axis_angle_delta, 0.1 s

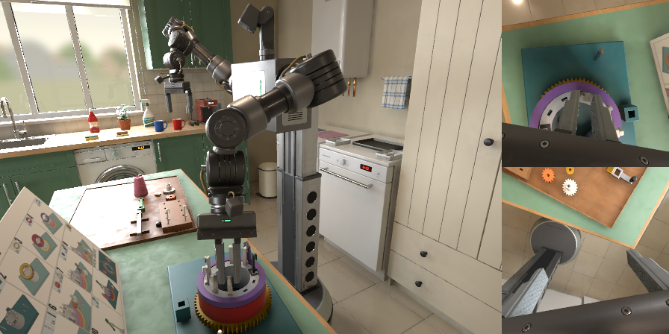R 372 -228 346, 0 0 -100, 50 -87 0, 110. L 561 630 118, 20 36 -91, 88 -48 0, 17. Base. Camera 743 1053 482, -47 -83 -31, -86 50 -4

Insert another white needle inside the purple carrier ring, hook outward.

right position: 0.0 0.0 0.0
left position: 0.0 0.0 0.0; rotation: -0.85 -0.47 -0.21 0.1; gripper: 1.9
base: 0.0 0.0 0.0
